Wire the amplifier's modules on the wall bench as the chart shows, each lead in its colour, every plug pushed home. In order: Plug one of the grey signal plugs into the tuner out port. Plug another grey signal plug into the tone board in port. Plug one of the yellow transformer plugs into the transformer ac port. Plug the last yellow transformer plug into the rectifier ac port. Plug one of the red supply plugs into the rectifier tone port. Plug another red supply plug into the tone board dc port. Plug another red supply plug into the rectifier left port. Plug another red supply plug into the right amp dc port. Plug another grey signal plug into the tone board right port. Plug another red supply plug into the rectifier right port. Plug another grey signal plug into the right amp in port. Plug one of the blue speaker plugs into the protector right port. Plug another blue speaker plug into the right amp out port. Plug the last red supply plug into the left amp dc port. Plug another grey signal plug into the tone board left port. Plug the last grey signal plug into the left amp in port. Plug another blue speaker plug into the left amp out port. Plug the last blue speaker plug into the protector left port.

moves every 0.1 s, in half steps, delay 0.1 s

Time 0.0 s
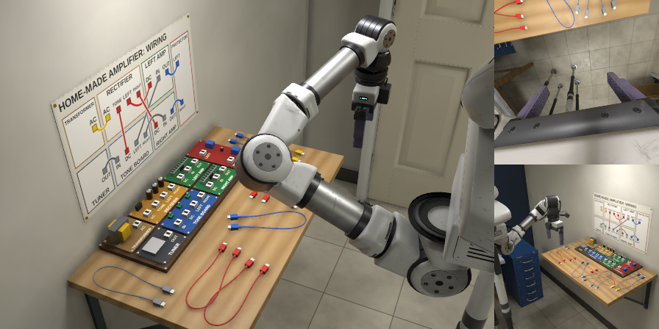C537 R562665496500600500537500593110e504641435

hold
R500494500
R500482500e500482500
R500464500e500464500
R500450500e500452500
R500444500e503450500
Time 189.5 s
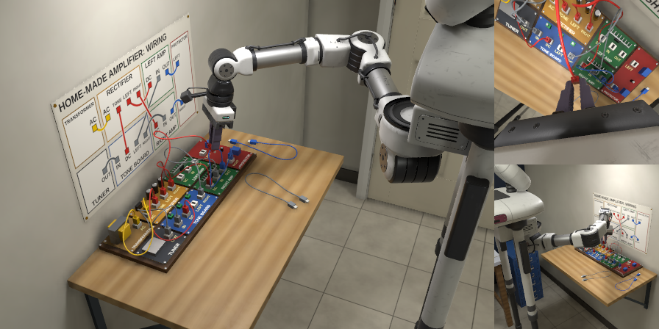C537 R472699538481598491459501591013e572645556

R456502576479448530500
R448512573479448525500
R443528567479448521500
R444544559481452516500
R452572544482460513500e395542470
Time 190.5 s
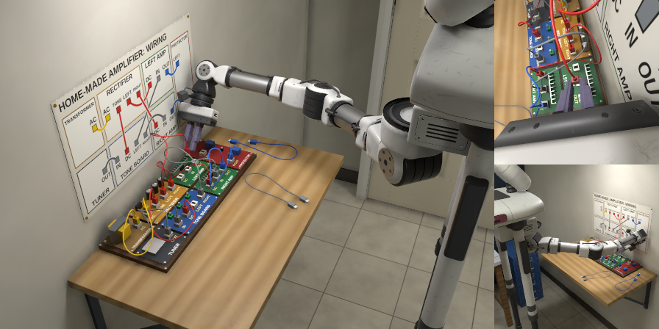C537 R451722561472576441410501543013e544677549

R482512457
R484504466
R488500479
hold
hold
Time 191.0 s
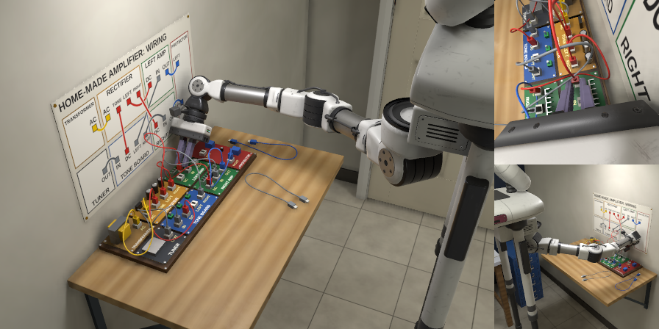C537 R446727551472575441410501543013e544681549

hold
hold
hold
R502506499
R502514499501500502500
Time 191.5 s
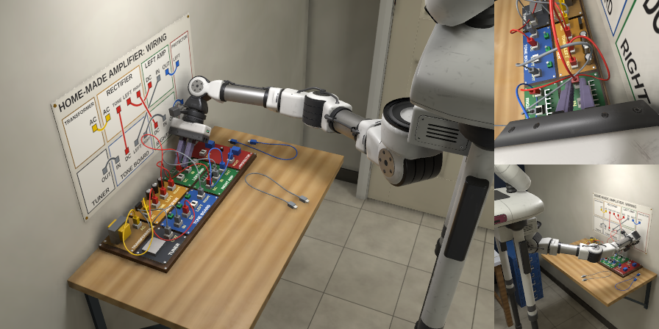C537 R446727551472575440410501543013e544681549

R502516499
R500514500
R500512500
R499514498
R500514500
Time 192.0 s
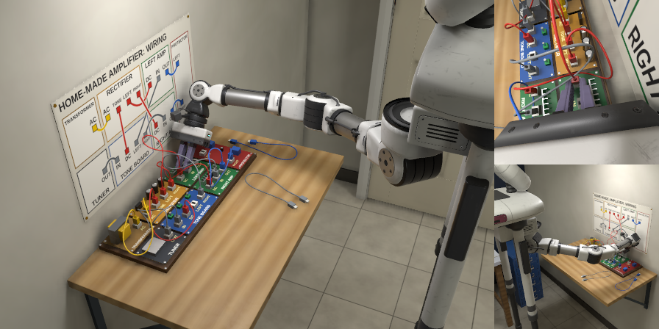C537 R446730551471575441410500543013e545683548

R500514500
R500514500
hold
hold
hold
R500518500
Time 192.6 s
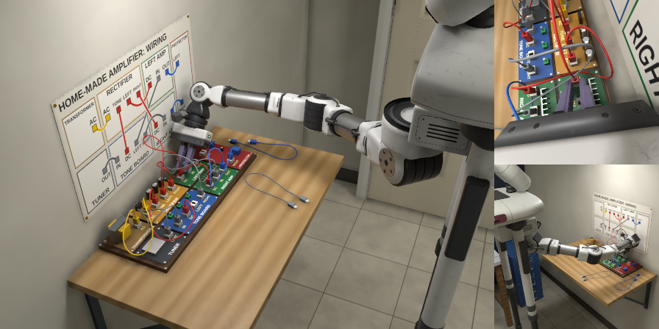C537 R446731551471575440410499543013e545684548

R500524500
R500526500
R500524500
R500524500
hold
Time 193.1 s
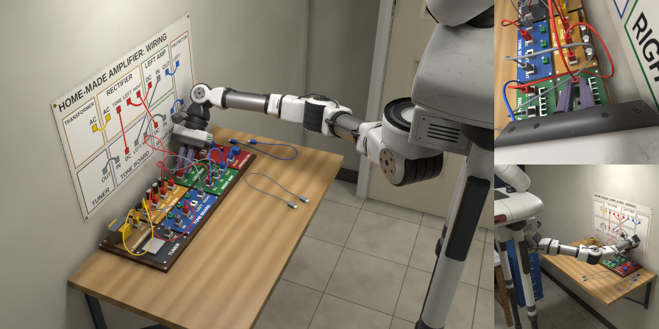C537 R446732551471574440410499543013e544684548

hold
R500512500
R500504500503500496512
R500502500503500496500
Re501490502
hold
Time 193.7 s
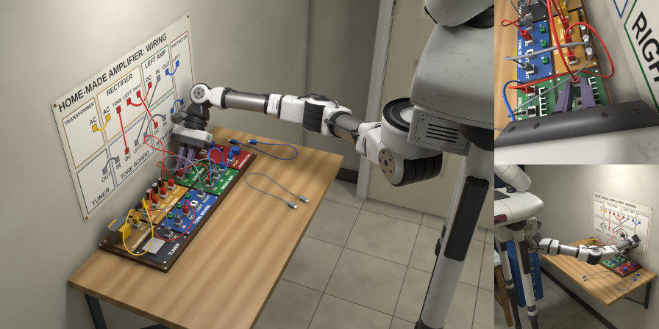C537 R446733551471575440410500543023e544684548

R501496502
R504488505502500499500
R507470510505502497500
R515440517511504495500
R524414522518508492500e533442524
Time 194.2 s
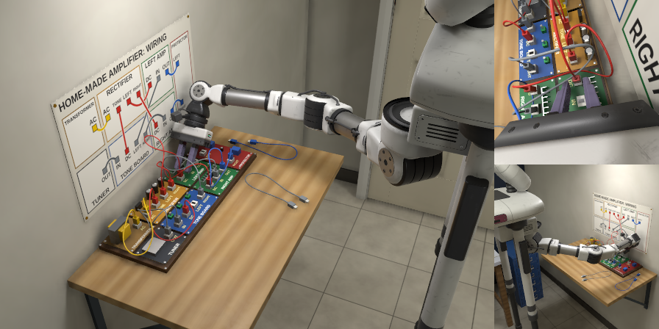C537 R447730552472576442410500544025e545682549

R534398521525518486500e549424530
R543394517529526482500e559414527
R551402505530536479500
R555418494531544477500e560402514
R557438484529548473500
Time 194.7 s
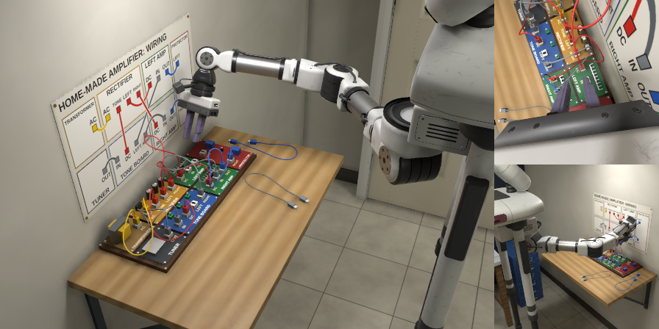C537 R456705556474590465420500560025e558663555

R558454482526548470500
R556470478522550467500
R558482477519550465500e500428485
R557492476516550464500e490436483
R559500475515550462500e483448482
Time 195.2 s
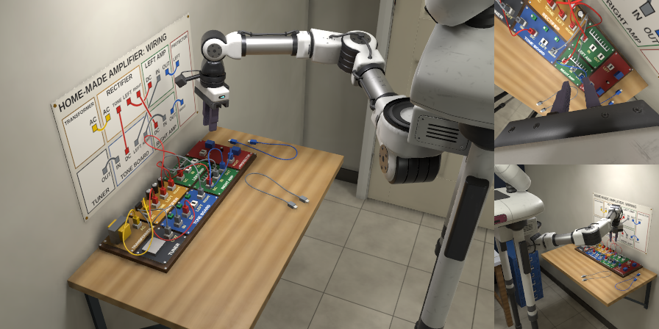C537 R471694551492600496453500588025e566641554

R560508472511550462500e479462483
R562514473508550461500
R562522473504550461500
R562530473501550460500
R564538472497550460500e482512500
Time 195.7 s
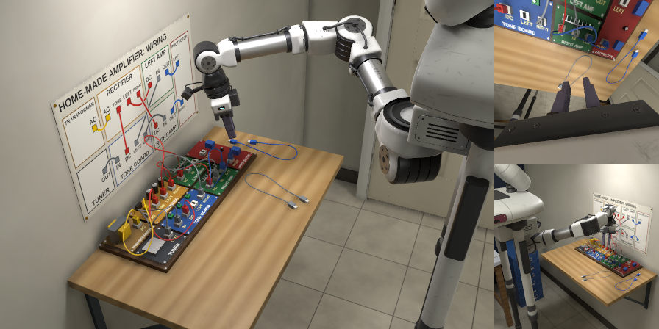C537 R487696544526597501497499600025e561632551

R564544472492550460500e491518504
R566550471488550461500e498532510
R566560471487550462500e507544514
R566572471483550464500e516558519
R562578471480548467500e523564520
